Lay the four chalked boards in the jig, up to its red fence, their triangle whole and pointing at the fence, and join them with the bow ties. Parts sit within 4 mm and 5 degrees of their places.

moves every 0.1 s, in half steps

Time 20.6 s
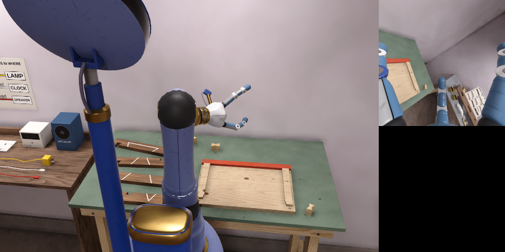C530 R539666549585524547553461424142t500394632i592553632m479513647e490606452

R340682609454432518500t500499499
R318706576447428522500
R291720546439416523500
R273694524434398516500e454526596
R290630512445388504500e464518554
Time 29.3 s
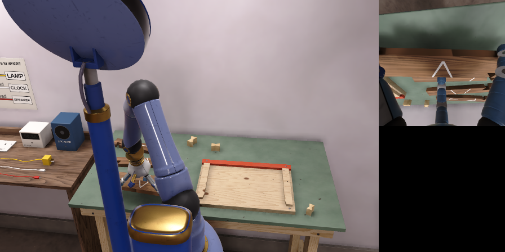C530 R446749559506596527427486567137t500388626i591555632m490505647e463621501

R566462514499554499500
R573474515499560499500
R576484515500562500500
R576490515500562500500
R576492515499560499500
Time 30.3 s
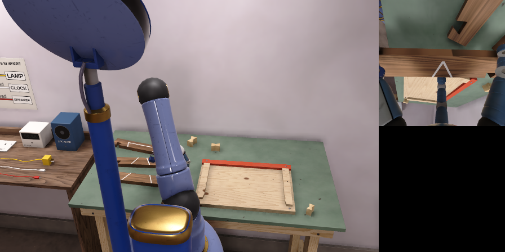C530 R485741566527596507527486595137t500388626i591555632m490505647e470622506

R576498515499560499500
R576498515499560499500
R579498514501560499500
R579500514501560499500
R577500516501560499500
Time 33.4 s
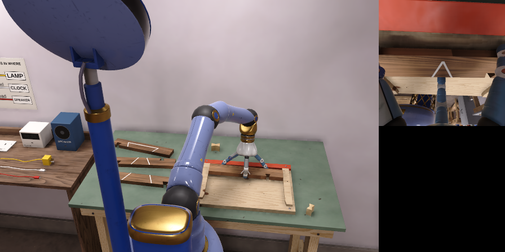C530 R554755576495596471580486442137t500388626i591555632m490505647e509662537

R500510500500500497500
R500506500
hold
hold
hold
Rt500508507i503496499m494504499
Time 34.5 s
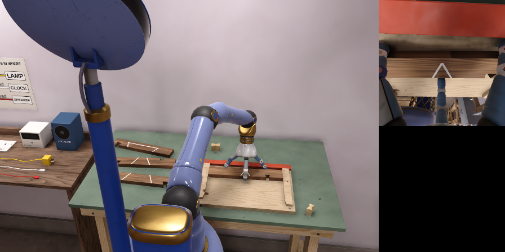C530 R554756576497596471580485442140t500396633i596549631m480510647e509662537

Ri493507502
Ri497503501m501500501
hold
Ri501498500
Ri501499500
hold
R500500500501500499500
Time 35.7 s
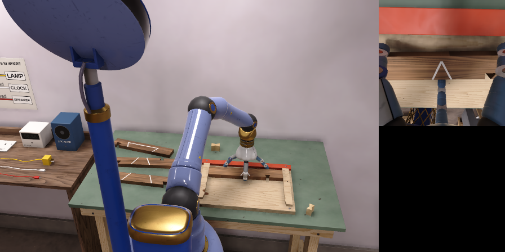C530 R554756577500600494578497438139t500397634i592554632m480511647e507651532

R502494504531504496500
R503496511525502496500
R508496518518500498500m499501499
R511496521514500499500
R510496522513500498500
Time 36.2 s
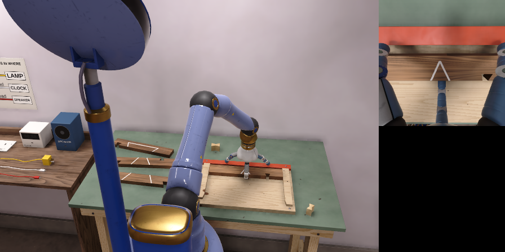C530 R556755581502599513577507437141t500397634i592554632m477513647e509644527

R510496522513500498500m502499499
R508498521510500498500m504498499
R506498514507500498500m504498499
Rm505498499
Rm505498500
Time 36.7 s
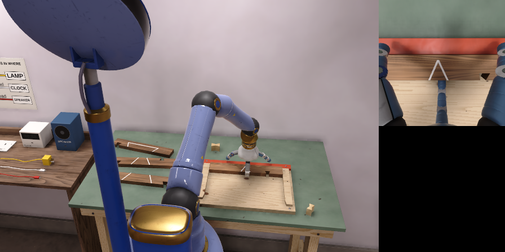C530 R557754585503598519578509438141t500397634i592554632m478513647e510644527

R500500500m506497500
hold
Rm506497498
R500498500m505497497
R498482496507500498500m504498497
R498462490514500496500m502498497
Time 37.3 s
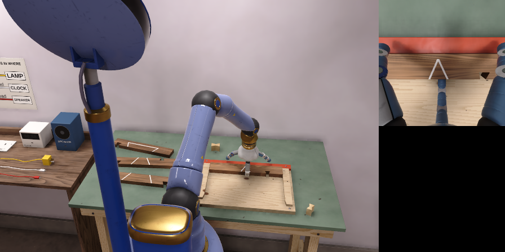C530 R557754584503598519578509438140t500397634i592554632m480512647e510642526

R496448486515502492500m501499497
R498444487512502487500m499500500
R497452494508502483500m497502502
R497464497503502484500
R497482500501502490500
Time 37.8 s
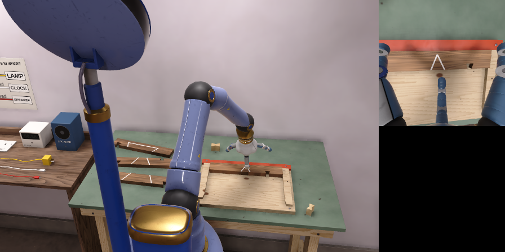C530 R557741582515594530578507438140t500397634i592554632m479512646e504631518

hold
R500500500
hold
hold
B505503500
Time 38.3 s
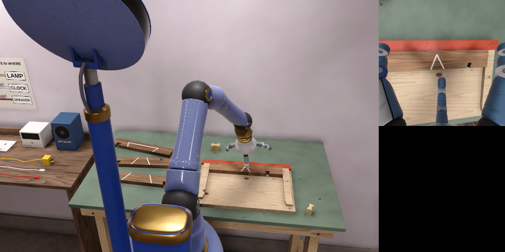C530 R557740582517594530578506437140t500397634i592554632m479512646e503630518

B514508500
B523514500
B530518500
B535521500
B537522500
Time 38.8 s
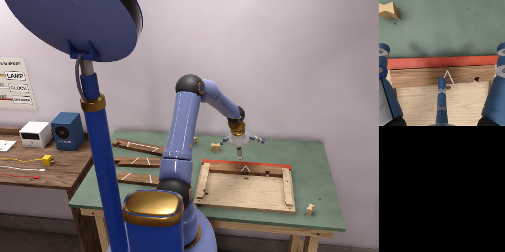C530 R551740596517594530578506437140t500397634i592554632m479512646e497630531

B536522500
B532520500
B526516500
R501498499 B517510500
hold
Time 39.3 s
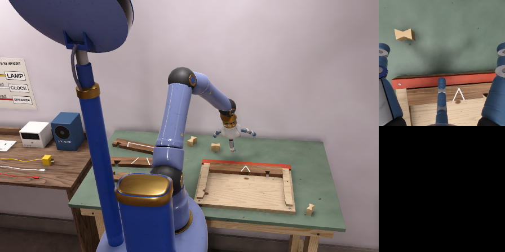C530 R545740612517594529578506437140t500397634i592554632m479512646e491630547

hold
hold
hold
hold
hold
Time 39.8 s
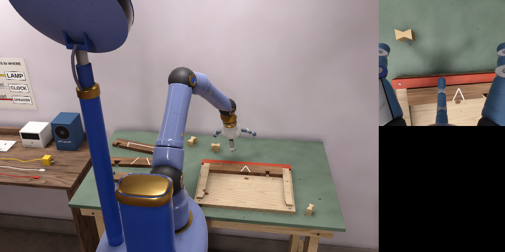C530 R545740612517594530578506437140t500397634i592554632m479512646e491630547

R482500500498484496500
R460500502495468493500
R442498501492454490500
R436498502492448488500
R431500502492444488500
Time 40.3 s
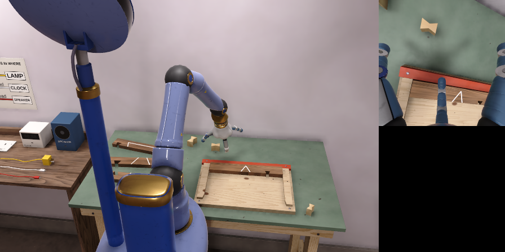C530 R532740612514594530595496468140t500397634i592554632m479512646e488627545

R431498505494444486500
R432498503494444486500
R432500501494444489500
R432500503494444489500
R432500503495444488500
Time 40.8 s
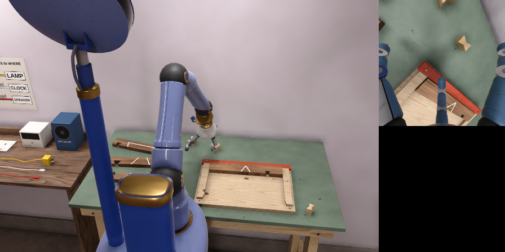C530 R514740613510595531597484519140t500397634i592554632m479512646e484624541

R432498503496444486500
R432500501496444486500
R431500502494444486500
R432502503495444485500
R432502503496446486500
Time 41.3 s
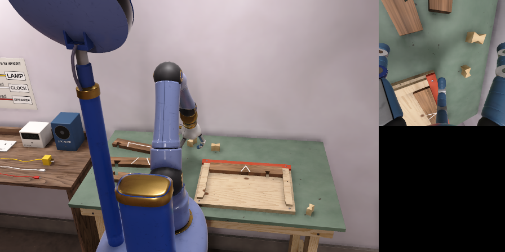C530 R498740614507595531575475561140t500397634i592554632m479512646e480622539

R432502503496446486500
R432502503496444486500
R431504502498444485500
R434504502498446485500
R432506501496446483500
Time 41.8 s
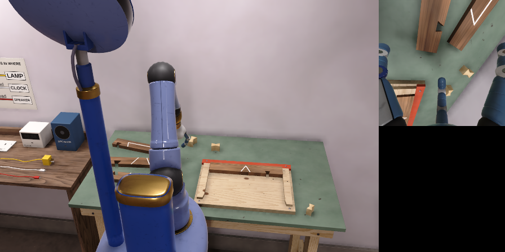C530 R479741614504595531527469591140t500397634i592554632m479512646e474622539

R434506502496444483500
R432506503496444483500
R432506503498446485500
R431506502498446485500
R432506501496444483500
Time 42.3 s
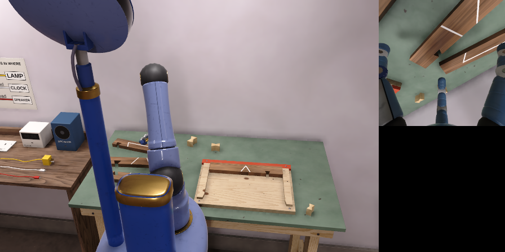C530 R461743615503595530475471592140t500397634i592554632m479512646e468624541

R432508503496444483500
R432510503498446485500
R434514502498446485500
R434520502498446485500
R436528502498448485500
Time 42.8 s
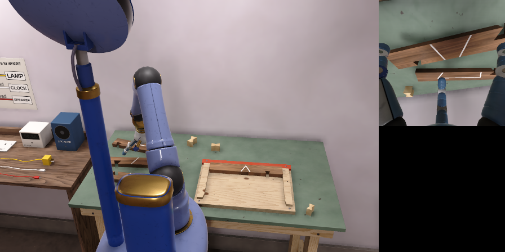C530 R445746616503596529433480572140t500397634i592554632m479512646e461628544

R450530501498460487500
R467528500500474492500
R484518499500486497500
hold
hold
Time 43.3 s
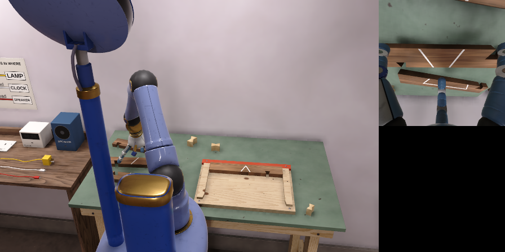C530 R437752616503596528418486555140t500397634i592554632m479512646e457632548

hold
hold
R503514503500502500500
R503528506
R502536504
R500532503
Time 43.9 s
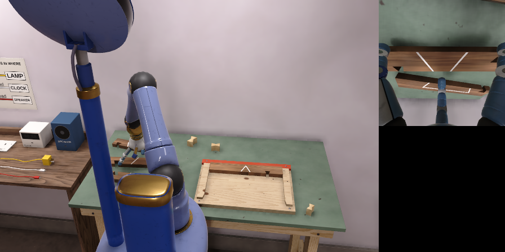C530 R437757617503596528418486556140t500397634i592554632m479512646e456635550

R501526501
R502518504
hold
R500502503
hold
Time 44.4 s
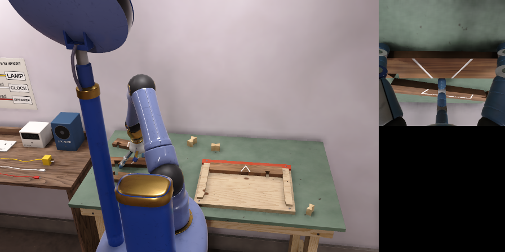C530 R437761617503596528418486556140t500396634i592554632m479512646e455637552

hold
R500500500m506496501
hold
Rm507496501
Rm509495499
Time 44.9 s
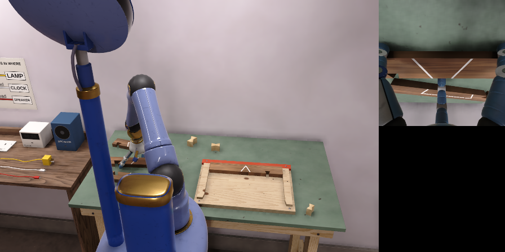C530 R437761617503596528418486556136t500396633i592554632m484509648e455638552

Rm510495498
Rm511494496
Rm512493494
Rm512493493
Ri498500501m511494494
Rt500502502i497501502
Ri495502503
Ri494502503
R500498500
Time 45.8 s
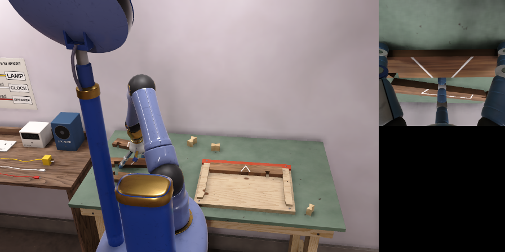C530 R437761617503596528418486556134t500395633i594553631m489506647e455637552

R500484500
R500468500
R500460500
R501462499
R500476500
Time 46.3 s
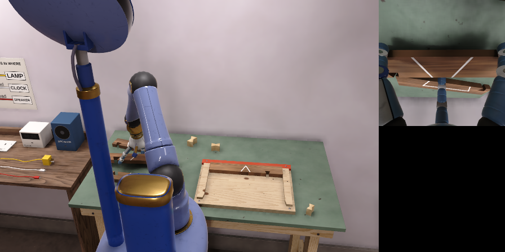C530 R437755617503596529418486556133t500395633i592553632m489506648e457633549

hold
hold
hold
R519482493500502500500
R542466489
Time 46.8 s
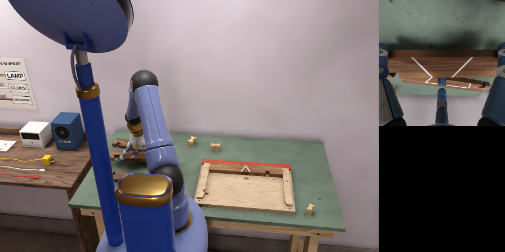C530 R440751617503596529419486557133t500395633i592554632m489506648e458632548

R571464481
R591472477
R605482473500502500500
R609486472
R609490472
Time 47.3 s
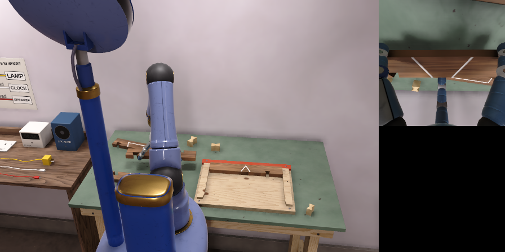C530 R465745610503596529419485557133t500395633i592554632m489506648e472623541

R610490470499502499500
R610492468
R607494465
R609496463500502500500
R608498461
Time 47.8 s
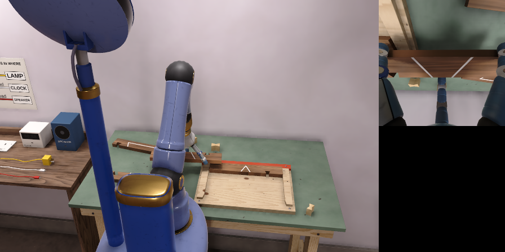C530 R493744601503596529420485558133t500395633i592554632m489506648e490620534

R606498458499504499500
R605500455
R604502454
R604504451500502500500
R602504447
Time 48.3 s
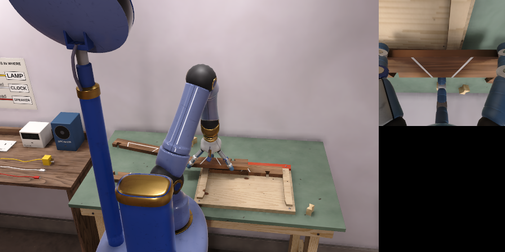C530 R518744591504596529421486559133t500395633i592554632m489506648e506619524

R601506445
R601506445499502499500
R599508447499504499500
R594510450
R583514456501502499500
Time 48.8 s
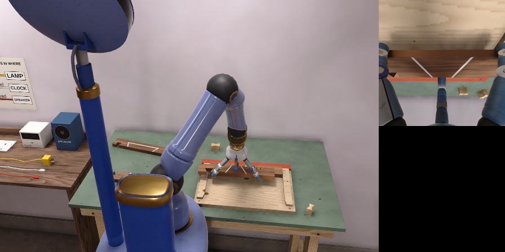C530 R546747576505596528422486561133t500395633i592554632m489506648e522623512

R561516466
R540514477501502499500
R521508489
hold
R500500500
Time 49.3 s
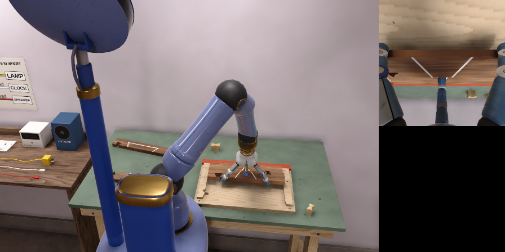C530 R554750572505595529422486561133t500395633i592554632m489506648e528626508

hold
hold
hold
R497506500500500503500
R494514500500502506500
R494516500
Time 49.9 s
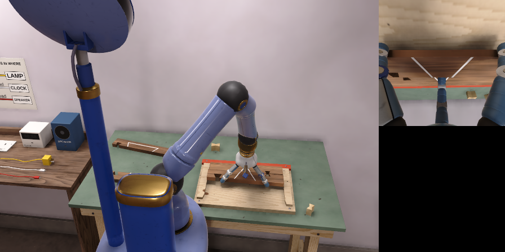C530 R553752572503596529423484562133t500395633i592554632m489506648e530627508

R497512500500500503500
R503508500
R507506498500500500500
R504508498500500497500
R500510500498500496500
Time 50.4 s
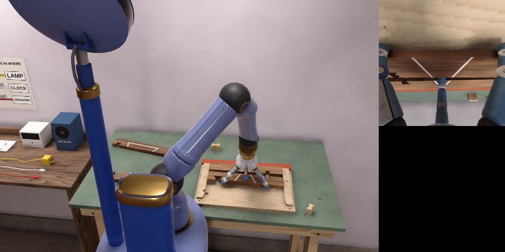C530 R553754572504596529423484561133t500395633i592554632m489506648e531629509

R499512501498500496500
R497510500500500497500
R499506499
hold
hold
Rt500493494i500499500m494504500
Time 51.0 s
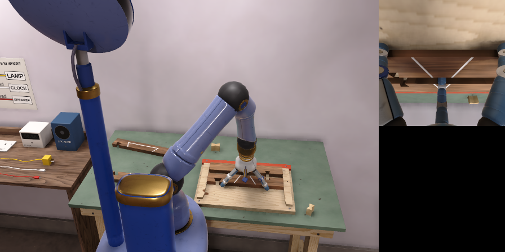C530 R553756572505596529422486561133t500395633i592554632m489506648e530629512

R500500500500500500500t500490491i500499501
Rm494504499
Rm493504500
Ri499499502m496502501
Ri498499502m498501501
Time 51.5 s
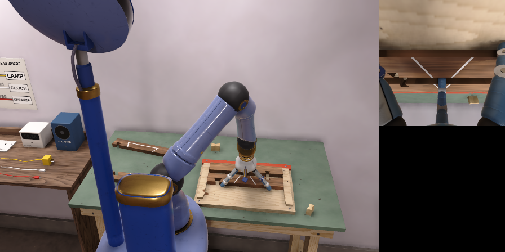C530 R553756572505596529422486561142t500386625i593553632m481511647e531629512

Ri498499501
Ri504503495m501499500
Ri502503496
Ri500501499
Rt500501501m499500500
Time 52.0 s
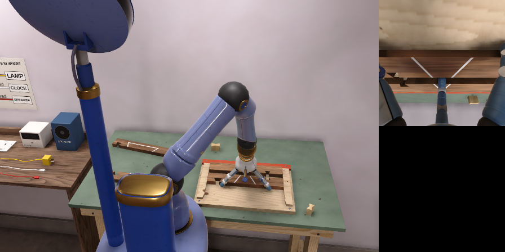C530 R553756572505596529422486561142t500386625i594555629m481511648e531629512

Rt500503503i499499502m498501499
R500498500501500499500t500506505i499499502
R500492500510500498500t500506505
R501486501518500498500i499499501
R506486508518500498500i498499501
R508492515513500498500
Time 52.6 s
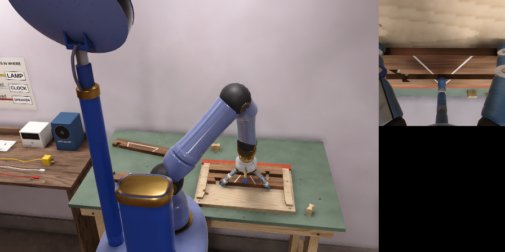C530 R554754572507592538422481560142t500392631i592553632m479512647e532629507

R510498522506500500500t500502502
R508500524t500505504
R508500521t500507506
R508500518t500508507i500500501
R505500512t500505504
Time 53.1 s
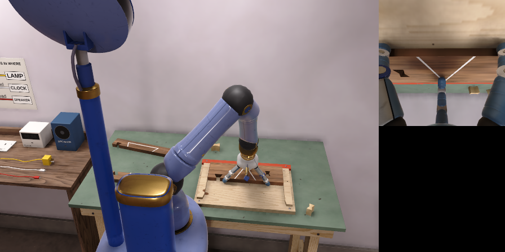C530 R556754578507592540422480560140t500397635i592553632m479512647e533631508

Rt500501501
Rt500496497
Rt500492493i499501500
Rt500490490i501504497
Ri500505497
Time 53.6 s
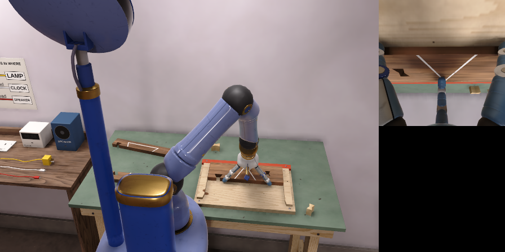C530 R556754578507592540422480560142t500391630i595553631m479512647e533631509

R500496500t500498497i497504499
R497476494496500502500t500504503i496502501
R488456492490500502500t500506505i495500503
R456456504490502502500i496498504
R420468517493502502500t500503503i500497502
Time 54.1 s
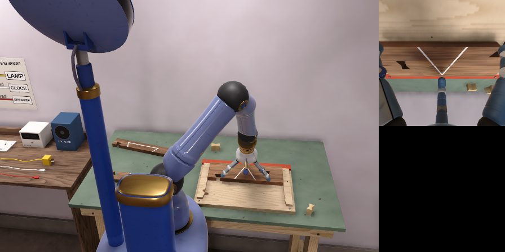C530 R554748578506593536422482560142t500391629i591556631m479512647e528626508

R399478528t500502502i501497501
R391484531497500500500i502499500
R390486530494500500500
R388488531
R388488528496502502500
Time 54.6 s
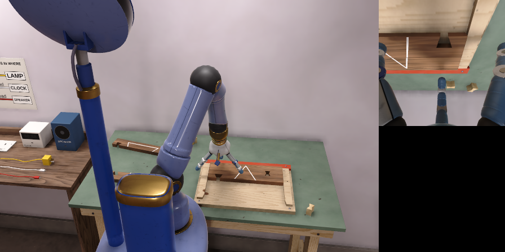C530 R524743585507594532423484562142t500394631i593554632m479512647e508618519

R388490523496502502500
R386494518
R385496514497500500500
R383498510497500500500
R381502503
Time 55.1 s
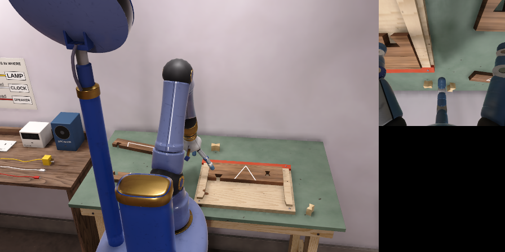C530 R495741590507595530424486563142t500394631i592554632m479512647e486614525

R384504497499500501500
R384506495497500503500
R385510490
R385512487499500501500
R385512485
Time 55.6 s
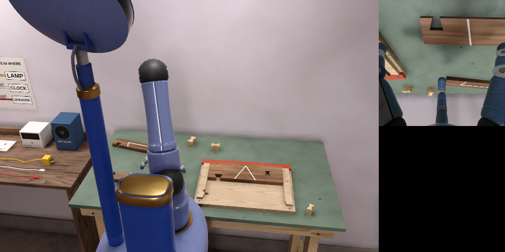C530 R465743588506596529424486564142t500394631i592554632m479512647e467615526

R387516484499500501500
R399524487
R412532487499500501500
R434532492
R459530495
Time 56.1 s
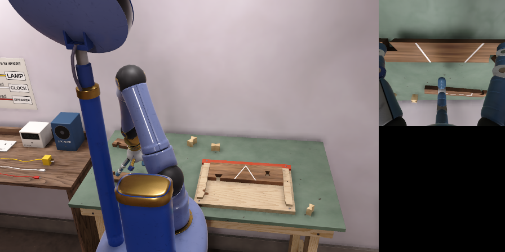C530 R440750585506596528425486565142t500394631i592554632m479512647e449620528

R483518498
R496506499
hold
hold
hold
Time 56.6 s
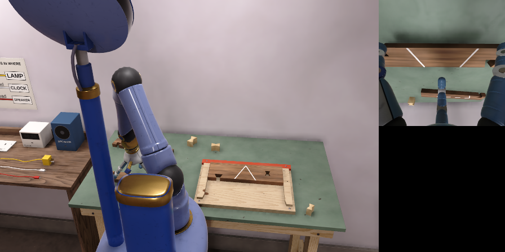C530 R438752585506596528425486564142t500394631i592554632m479512647e447621529

R500514500500502500500
R497528500
R497534500
R501532501
R503524503
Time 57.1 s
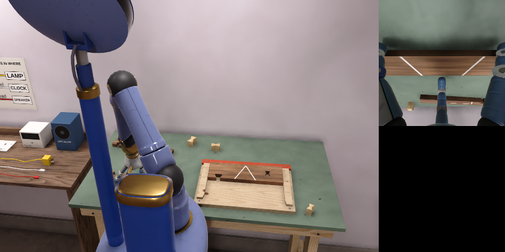C530 R438759585506596528425486565142t500394631i592554632m479512647e442625532

R500516506
R500508503
hold
R500500500
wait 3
Rm507496501
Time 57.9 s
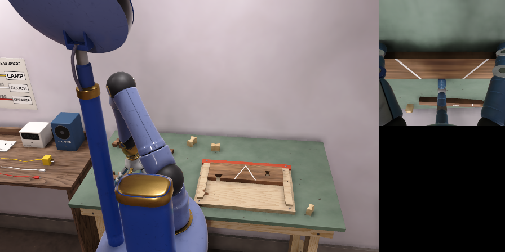C530 R438761586506596528425486565142t500394631i592554632m479512647e441627533

hold
Rm508496500
Rm510494497
Rm511494496
Ri500500499m511494495
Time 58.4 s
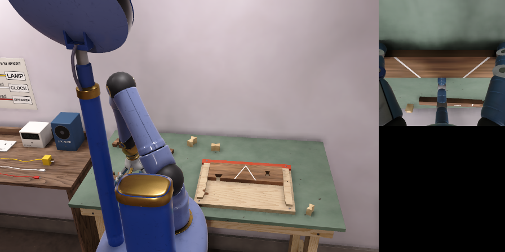C530 R438761586506596528425486565136t500393631i593554632m488507647e441627533

Rt500504504i503502496m512493494
Rt500509507i501502497m512493494
Ri498501500
Rt500509507i496501502
Rt500509507i494502504
Rt500508506i492502505
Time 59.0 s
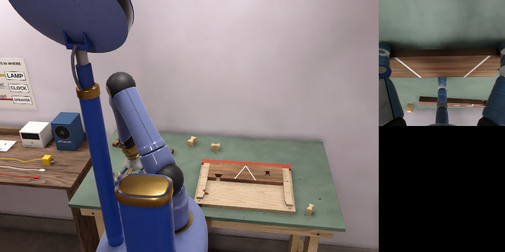C530 R438761585507596528425486565134t500397635i595554630m490507648e441627533

R500498500
R501486501
R501470501
R500462500
R500462500
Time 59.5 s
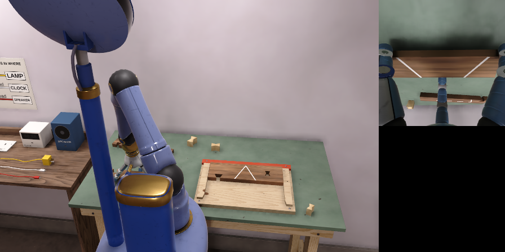C530 R438756586506596528425486565132t500399637i593555631m489508649e444624531

R500476500
R500490500
hold
hold
R520484502
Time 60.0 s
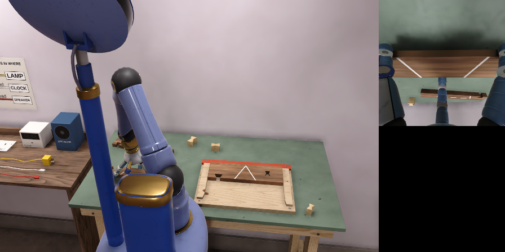C530 R438752586506596528425486565132t500399637i593555631m489508649e446622530

R543470504
R571466508
R591474510
R604482513
R610486513
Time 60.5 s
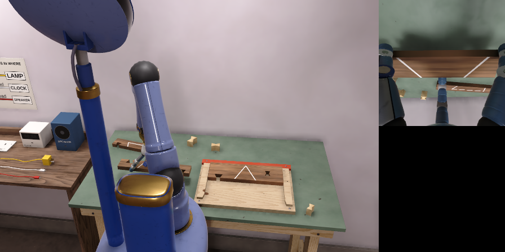C530 R459746588506596528425486565132t500399637i592555631m489508649e461617529

R611490511500498500500
R611490509
R612492504
R612492499
R611494490
